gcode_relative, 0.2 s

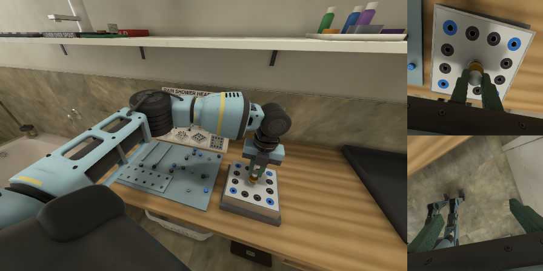R 315 -386 316, 0 0 -100, 0 -100 0, 110. L 535 67 125, 0 0 -100, 23 -97 0, 21. Base. Head 32 36. Camera 164 47 517, 69 43 -59, 53 -85 0

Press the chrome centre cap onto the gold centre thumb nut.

T2 G91 G1 X0.0 Y0.1 Z-1.9 A0.0 B0.0 C0.0 S0.1
